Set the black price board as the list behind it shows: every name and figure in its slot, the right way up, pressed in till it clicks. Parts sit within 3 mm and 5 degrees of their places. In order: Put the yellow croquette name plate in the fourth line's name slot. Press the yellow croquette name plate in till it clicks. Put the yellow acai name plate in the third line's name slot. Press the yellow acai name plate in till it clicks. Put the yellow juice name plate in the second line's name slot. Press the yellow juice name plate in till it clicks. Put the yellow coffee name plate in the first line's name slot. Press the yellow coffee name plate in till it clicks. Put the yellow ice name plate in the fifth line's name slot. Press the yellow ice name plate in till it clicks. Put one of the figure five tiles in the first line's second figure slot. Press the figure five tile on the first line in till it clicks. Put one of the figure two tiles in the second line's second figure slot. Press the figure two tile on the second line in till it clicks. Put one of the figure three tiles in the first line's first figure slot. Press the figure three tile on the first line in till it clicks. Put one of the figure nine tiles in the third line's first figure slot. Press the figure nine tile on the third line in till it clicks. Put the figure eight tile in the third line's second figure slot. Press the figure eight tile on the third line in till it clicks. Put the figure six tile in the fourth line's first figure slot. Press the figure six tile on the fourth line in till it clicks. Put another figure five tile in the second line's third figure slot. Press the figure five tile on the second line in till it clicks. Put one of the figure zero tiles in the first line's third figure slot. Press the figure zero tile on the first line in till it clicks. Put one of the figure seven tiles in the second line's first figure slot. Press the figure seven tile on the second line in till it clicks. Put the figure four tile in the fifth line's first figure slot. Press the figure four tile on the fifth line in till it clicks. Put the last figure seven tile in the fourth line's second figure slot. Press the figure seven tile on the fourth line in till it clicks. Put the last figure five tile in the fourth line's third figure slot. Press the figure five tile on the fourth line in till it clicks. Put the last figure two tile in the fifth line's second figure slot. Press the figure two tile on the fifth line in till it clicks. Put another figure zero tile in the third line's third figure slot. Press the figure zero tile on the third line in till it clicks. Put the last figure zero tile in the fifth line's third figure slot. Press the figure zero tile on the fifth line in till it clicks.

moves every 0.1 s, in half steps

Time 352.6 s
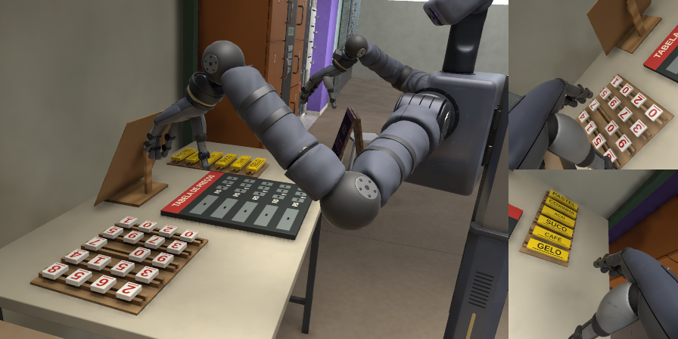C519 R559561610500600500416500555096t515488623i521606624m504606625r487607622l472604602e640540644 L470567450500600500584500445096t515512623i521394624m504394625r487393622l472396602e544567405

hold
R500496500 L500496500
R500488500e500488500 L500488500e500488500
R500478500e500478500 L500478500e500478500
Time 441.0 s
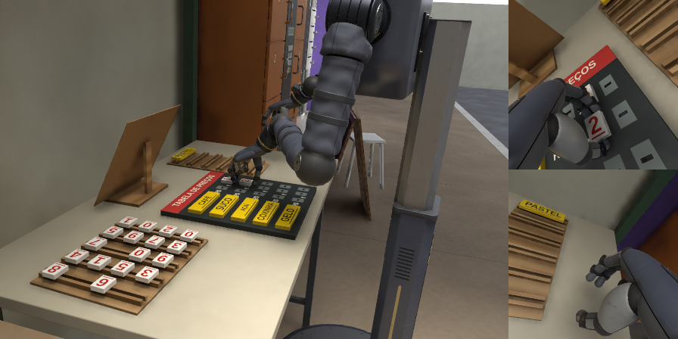C519 R523595648480597486415490552042t515518625i524575626m506576625r490540566l478539559e624519665 L501619564500600500596500473038t515480625i524427625m506427625r490457556l478458551e540576478

Li500498500
Lt500502500
Lt500502500m500497500
hold
L498498500
L498482500
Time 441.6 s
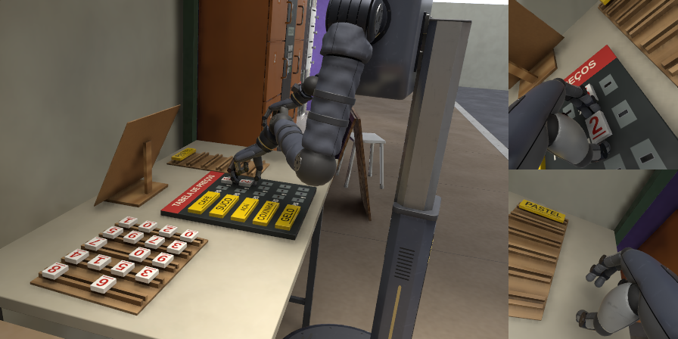C519 R523595648480597486415490552042t515518625i524575626m506576625r490540566l478539559e624519665 L501619564500600500596500473043t515483624i524425625m506425625r490457556l478458551e540576478

L494468500500500502500
L476472506503500510500t500499500r500501504l500501503
L461486511505500518500m500501500
L471506508503500514500r500502507l501502506e484498499
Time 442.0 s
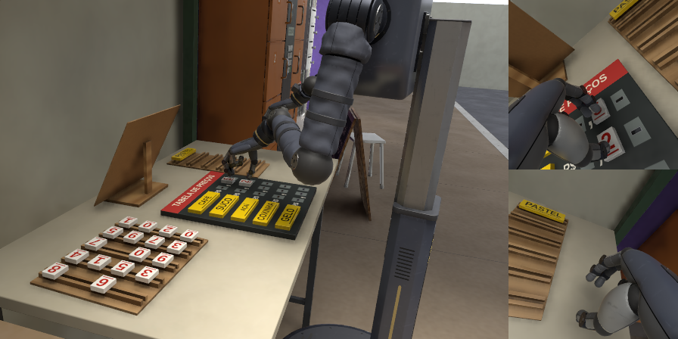C519 R523595648480597486415490552042t515518625i524575626m506576625r490540566l478539559e624519665 L495614566491600502596509473043t515482624i524425625m506424625r490458559l478459553e539576478

L488522503l501501503
L498528500r500499503l500500502
L502532498500500500500r500500502l500500502
L502532496t502498500r500500502
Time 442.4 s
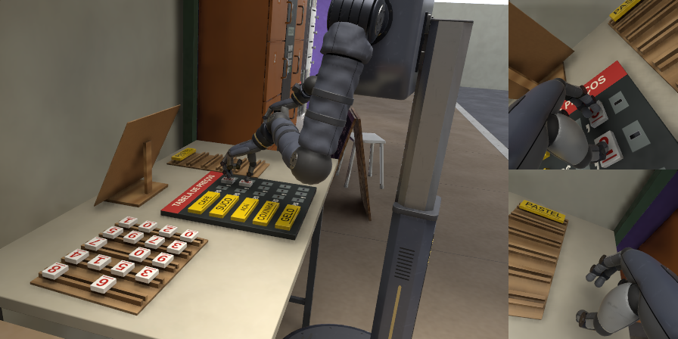C519 R524595647480597486415490552042t515518625i524575626m506576625r490540566l478539559e624519665 L495616567491600504596510473042t512482624i524425625m506425625r490459564l478460557e537576479

L500532494t503499501
Lt504500501r500501501l501500501
hold
L498526494t505500502
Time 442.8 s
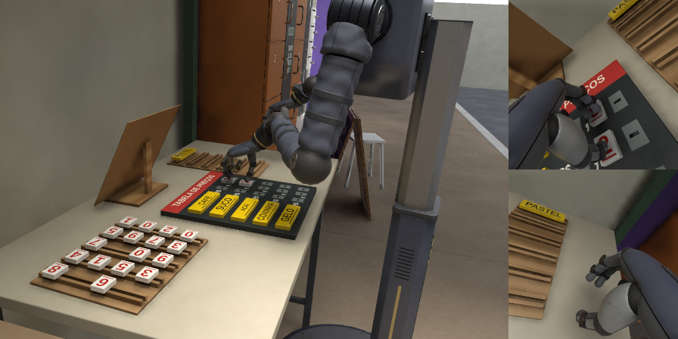C519 R524595647480597486415490552042t515518625i524575626m506576625r490540566l478539559e624519665 L495616567492600503596509472041t513481623i524425625m506425625r490460565l479461559e537576478

L498502494l500500501
L495476490498498504500t505501502
L488456469500490504500
L483450437502480502500t499501499
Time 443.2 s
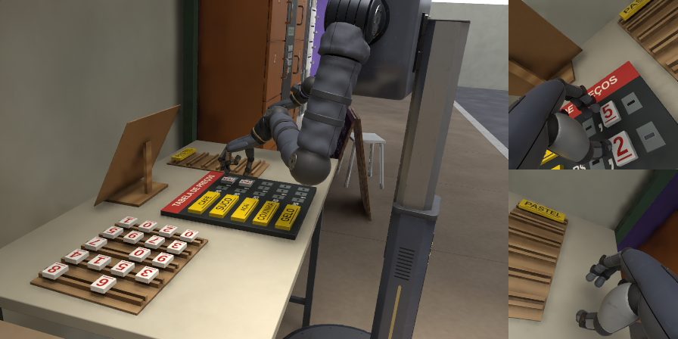C519 R523595648480597486415490552042t515518625i524575626m506576625r490540566l478539559e624519665 L492610561491600502597509478042t518482625i524425625m506425625r490460565l479461559e538576477

L479466413502472500500t498500499e506490447
L476484400502468498500t497500499r500500501e508488441
L470496396500468498500e513486439
L468502396500468498500t499500500e517486440
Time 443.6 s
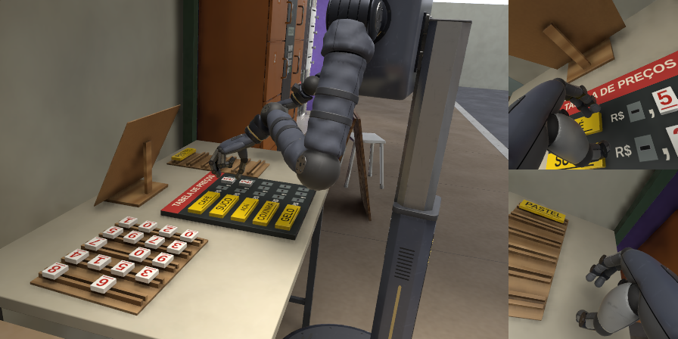C519 R523595648480597486415490552042t515518625i524575626m506576625r490540566l478539559e624519665 L487607540492600501600508501042t515482624i524425625m506425625r490460566l479461559e540573464

L470502396500466498500e516482443
L472500396500466498500
L472500396500466498500
L472502396500466498500
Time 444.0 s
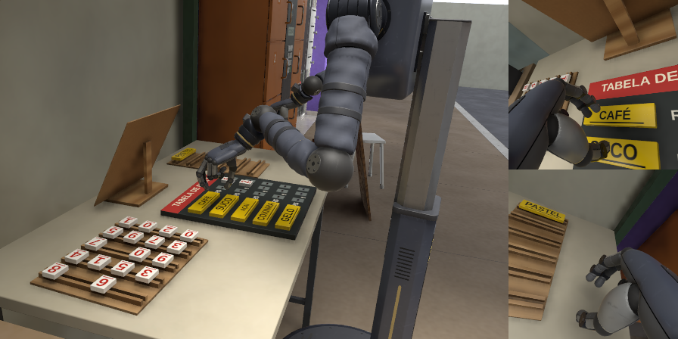C519 R523595648480597486415490552042t515518625i524575626m506576625r490540566l478539559e624519665 L481607517493600500596506527042t515482624i524425625m506425625r490460566l479461559e544569452

L470502396500466498500e512476451
L470502396500468498500e508474453
L470502396500468498500e511476459
L472500396500466498500e511478465
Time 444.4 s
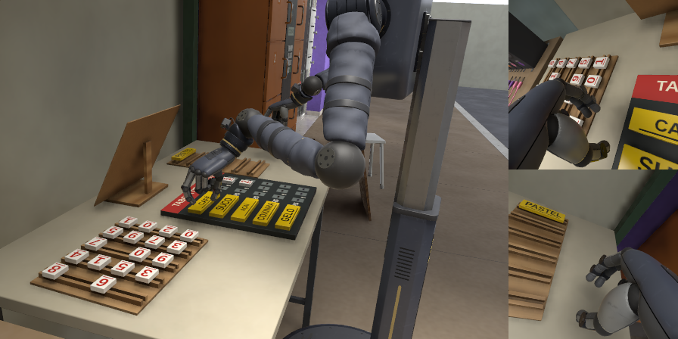C519 R523595648480597486415490552042t515518625i524575626m506576625r490540566l478539559e624519665 L474607494495600500587504550042t515482624i524425625m506425625r490460566l479461559e547564442

L472500396500466498500e510480469
L472502396500466498500e508482471
L470502396500466498500e506482475
L470500396500468498500e504484480
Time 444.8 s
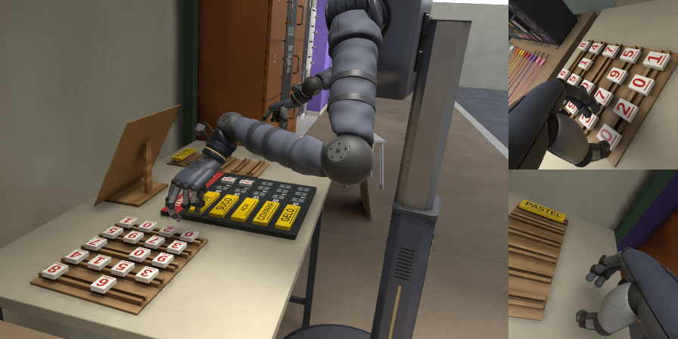C519 R523595648480597486415490552042t515518625i524575626m506576625r490540566l478539559e624519665 L468607471497600499571503570042t515482624i524425625m506425625r490460566l479461559e548559436

L472500396500468498500e501486484
L472500396500466498500e495490488
L470500396500466498500e491492491
L470502398500466498500e485492493
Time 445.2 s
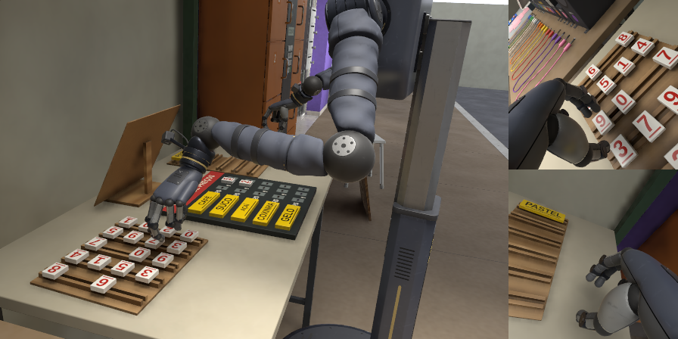C519 R523595648480597486415490552042t515518625i524575626m506576625r490540566l478539559e624519665 L461607448499600500551501586042t515482624i524425625m506425625r490460566l479461559e548557433

L470506398500468498500e482494495
L473514404500470498500e480496500
L483528431500478500500e482502505
L491536463500488500500
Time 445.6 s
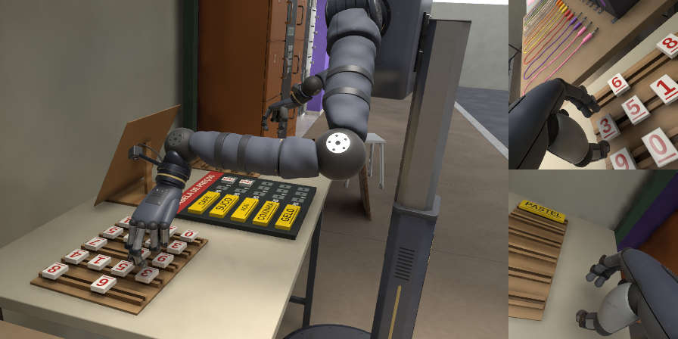C519 R523595648480597486415490552042t515518625i524575626m506576625r490540566l478539559e624519665 L456612430500600501534499594042t515482624i524425625m506425625r490460566l479461559e544556432

L497526486
L500508498498498500500
hold
hold
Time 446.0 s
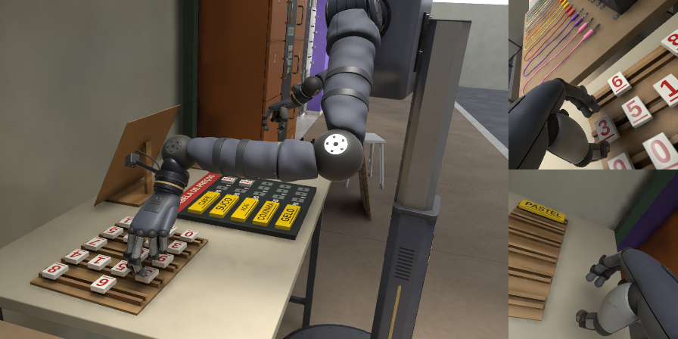C519 R523595648480597486415490552042t515518625i524575626m506576625r490540566l478539559e624519665 L456614429500600500532500595042t515482624i524425625m506425625r490460566l479461559e543557433

L498516500
L498532498
L498532498500498500500
L500522500
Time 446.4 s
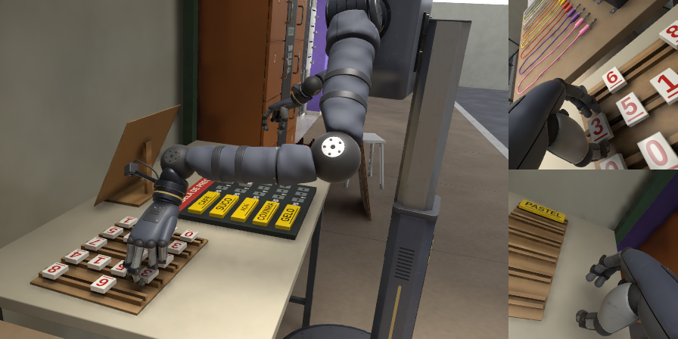C519 R523595648480597486415490552042t515518625i524575626m506576625r490540566l478539559e624519665 L456620429500600500531500595042t515482624i524425625m506425625r490460566l479461559e542558435

hold
L500502500
hold
hold
Lt500496500i500504500m500504500
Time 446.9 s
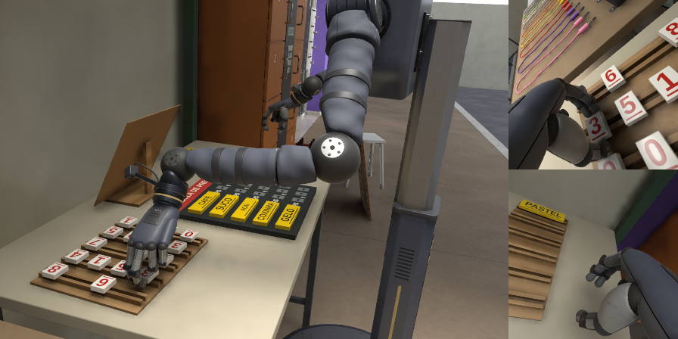C519 R523595648480597486415490552042t515518625i524575626m506576625r490540566l478539559e624519665 L456620429500600500531500595042t515482624i524425625m506425625r490460566l479461559e542559436

Lt500495500i500505500
Lt500495500i500505500m500504500
Lt500501500i500501500m500504500
Lt500497500i500501500m500501500
Lt501492498i500503499m500502499r500500498l500500499
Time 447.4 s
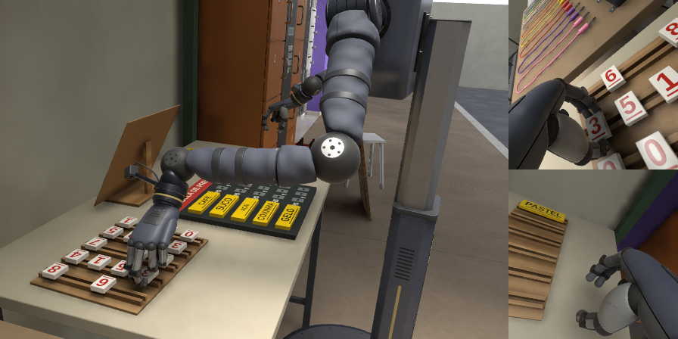C519 R523595648480597486415490552042t515518625i524575626m506576625r490540566l478539559e624519665 L456620429500600500531500595036t515480625i524429626m506429625r490460566l479461559e542559436

Lt501487498i499505499m500503499r500500497l500500497
Li499506499m500504499r500500497l501500497
L500496500t501489498i499507499m500506499r500500497
L500472500r500500497l501499498
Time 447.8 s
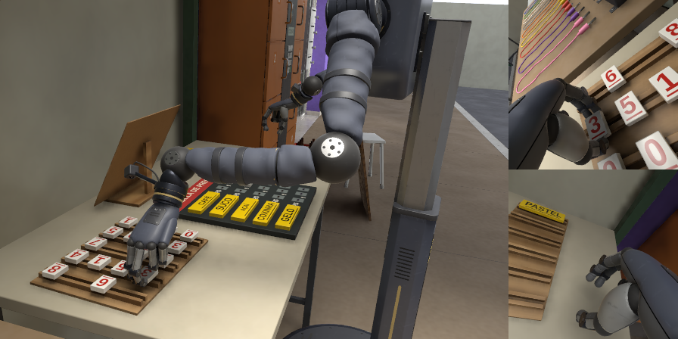C519 R523595648480597486415490552042t515518625i524575626m506576625r490540566l478539559e624519665 L456620429500600500531500595034t515478624i524429626m507429625r490460562l479461556e542559436

L502446504500502500500r500500497l501500498
L508440529500512500500r500500497l500500498e510484479
L515450561500522500500r500500497l500500498e513488483
L519468585500528500500e513496493
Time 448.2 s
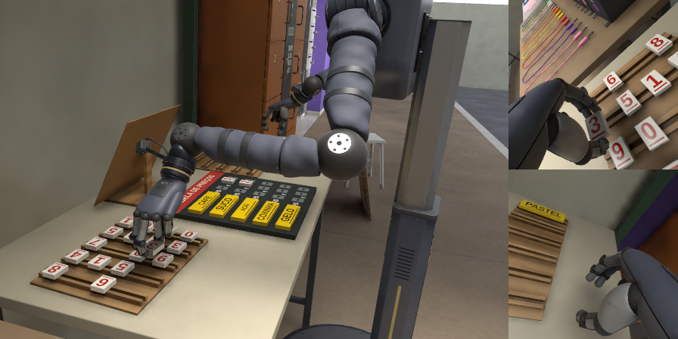C519 R523595647480597486415490552042t515518625i524575626m506576625r490540566l478539559e624519665 L458608438500600500542500591033t515478624i524429626m507429625r490460559l479460554e544556432

L520484599500534500500r500499498l500499498e512502501
L522498607500536500500e508506505
L522502607502536500500e503508508
L522502605502538500500r500499499l500499499e499510510
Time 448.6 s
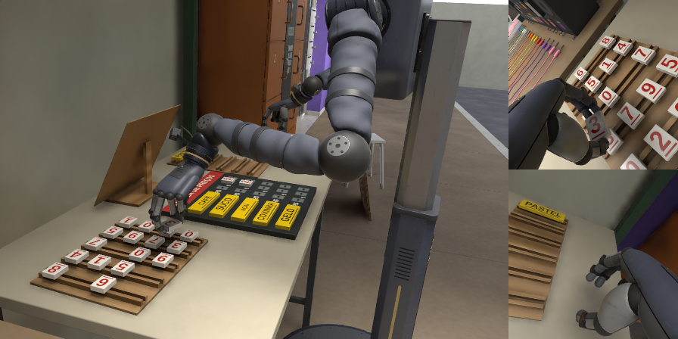C519 R523595648480597486415490552042t515518625i524575626m506576625r490540566l478539559e624519665 L463607461499600500565501576033t515478624i524429626m507429625r490459558l478459552e546557433

L522502605500538500500e495512514
L522502607500536500500e489514519
L522502607502536500500m499505498r499499499e486514523
L522502607502536498500
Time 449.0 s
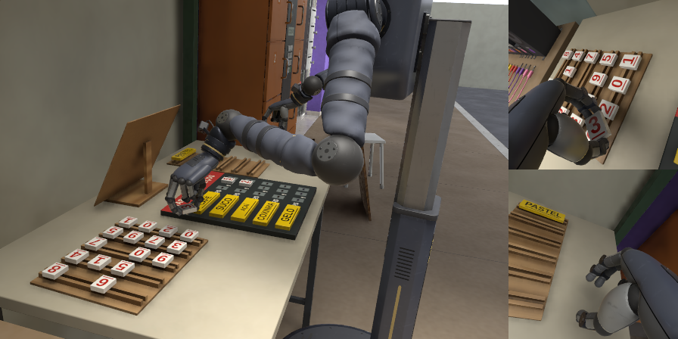C519 R523595648480597486415490552042t515518625i524575626m506576625r490540566l478539559e624519665 L468607484500600500583500555033t515478624i524429626m506429625r490458557l478458551e544560437

L522502605502538498500
L522502605502538500500
L522502605500536500500
L522500605500536500500e477520540
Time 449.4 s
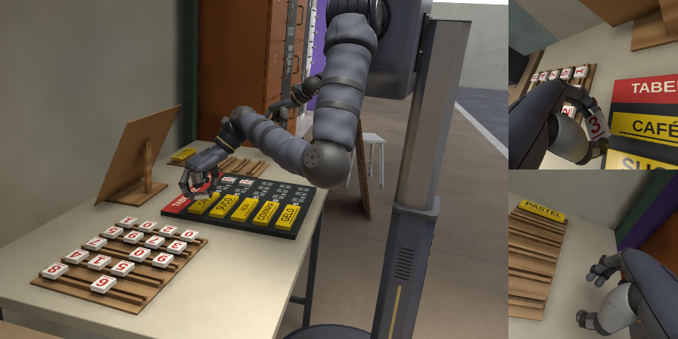C519 R523595648480597486415490552042t515518625i524575626m506576625r490540566l478539559e624519665 L473608507500600499595500530033t515478624i524429626m506429625r490458556l478458551e541565445

L522502605502536500500e475518540
L522502605502536500500e477518546
L522502605500536500500e478518550
L522502605500538500500
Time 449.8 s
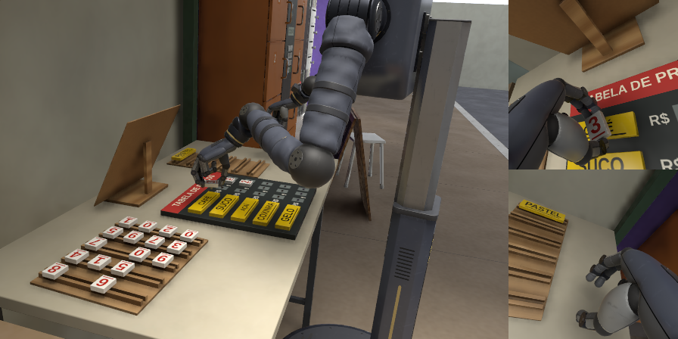C519 R523595648480597486415490552042t515518625i524575626m506576625r490540566l478539559e624519665 L478608531500600499600500503033t515478624i524429626m506429625r490458556l478458551e535569456

L522502605502538500500t500489498r500499499
L522506605502536500500
L521512597500534500500
L515526571502524500500
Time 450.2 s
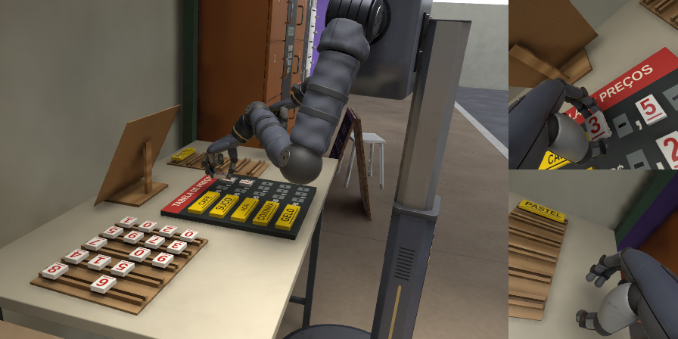C519 R523595648480597486415490552042t515518625i524575626m506576625r490540566l478539559e624519665 L482610552500600499597500476033t515478624i524429626m506429625r490457556l478458551e531572468

L509534539502514500500e493502519
L503524514
hold
L500502498
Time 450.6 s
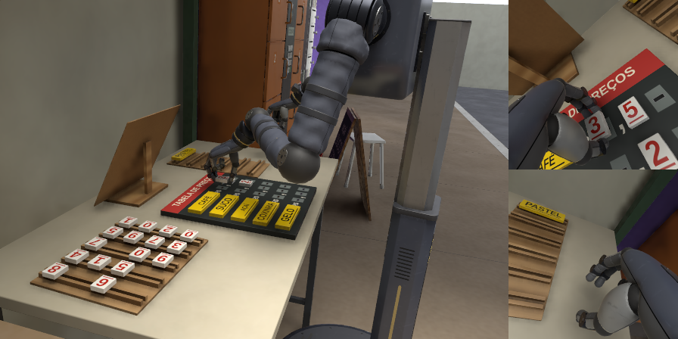C519 R523595648480597486415490552042t515518625i524575626m506576625r490540566l478539559e624519665 L483615556500600500596500472033t515478624i524429626m506429625r490457556l478458551e530573471

hold
hold
L500506500
L498512500500498500500
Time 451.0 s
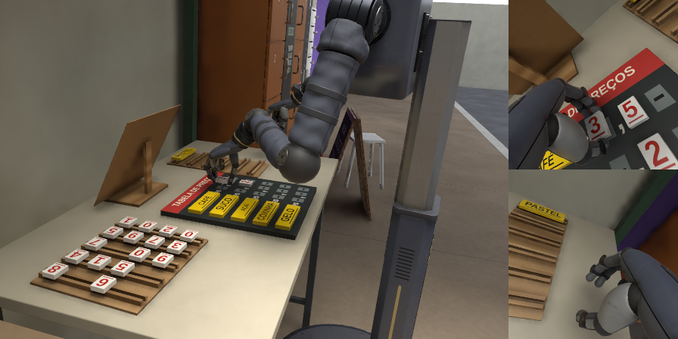C519 R523595648480597486415490552042t515518625i524575626m506576625r490540566l478539559e624519665 L483616556500600500596500473033t515478624i524429626m506429625r490457556l478458551e530573471

L498516500
L500514500
L502514500
L500512500
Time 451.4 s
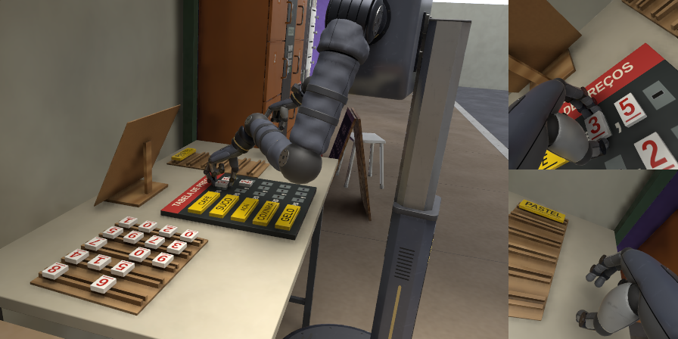C519 R523595648480597486415490552042t515518625i524575626m506576625r490540566l478539559e624519665 L483619556500600500596500473033t515478624i524429626m506429625r490457556l478458551e531573471

L500506500
hold
hold
Lt500494499i500503499m500503499
Lt500499500i500501500m500501500
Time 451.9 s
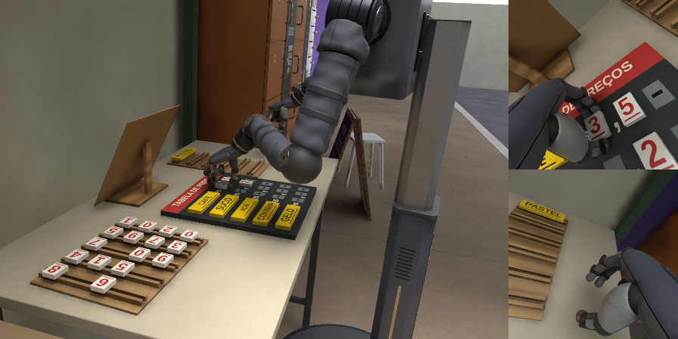C519 R523595648480597486415490552042t515518625i524575626m506576625r490540566l478539559e624519665 L483619556500600500596500473034t514478624i524429625m506429625r490457556l478458551e531573471

Lt500502500i500498500m500498500
Lt500503500i500497500m500497500
Lt500503500i500496500m500496500
Lm500498500
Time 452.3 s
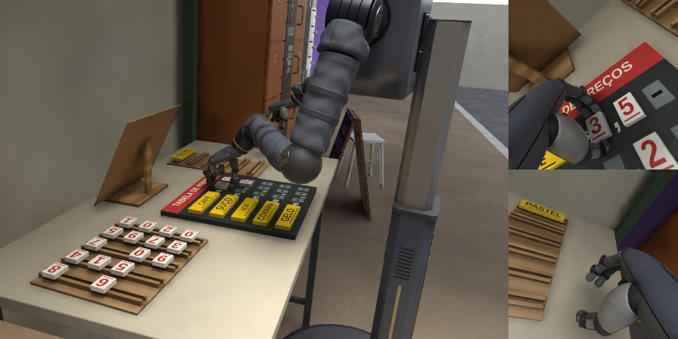C519 R523595648480597486415490552042t515518625i524575626m506576625r490540566l478539559e624519665 L483619556500600500596500473041t514481625i524426626m506425625r490457556l478458551e531573471

hold
hold
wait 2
L500490500
L500474500
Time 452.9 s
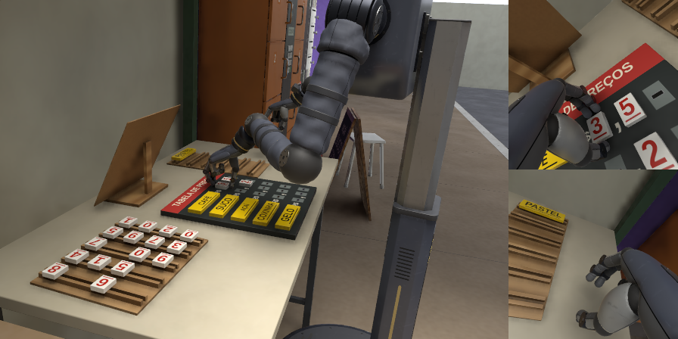C519 R523595648480597486415490552042t515518625i524575626m506576625r490540566l478539559e624519665 L483618556500600500596500473042t514482625i524425626m506425625r490457556l478458551e531573471

L486470503502500506500r500501502l500500502
L465480509505502516500r500502506l500501503
L463496509505502516500r500501505
L480516506503500508500l501502505
